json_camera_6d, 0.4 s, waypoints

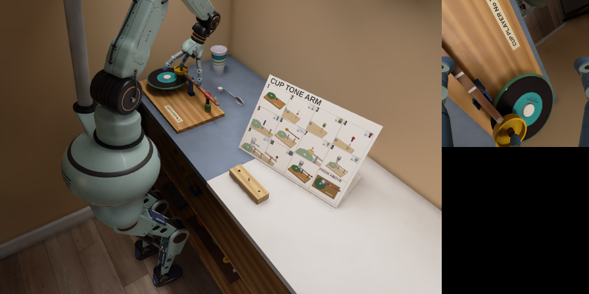R -168 -320 1435, -47 77 42, -82 -56 12, 142, tips 0 -90 143, 77 44 143, -77 44 143. Base. Camera 1716, 3 -73 -69
{"arm": {"position": [-0.168, -0.320, 1.435], "rotation": [-0.329, 0.289, -0.899, -0.819, -0.562, 0.119], "gripper": 0.142, "thumb": [0.000, -0.090, 0.143], "index": [0.077, 0.044, 0.143], "middle": [-0.077, 0.044, 0.143]}, "base": [0.000, 0.000, 0.000]}

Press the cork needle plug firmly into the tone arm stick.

{"arm": {"position": [-0.169, -0.309, 1.443], "rotation": [-0.319, 0.269, -0.909, -0.798, -0.594, 0.105], "gripper": 0.142, "thumb": [0.000, -0.088, 0.143], "index": [0.077, 0.044, 0.143], "middle": [-0.077, 0.044, 0.143]}, "base": [0.000, 0.000, 0.000]}
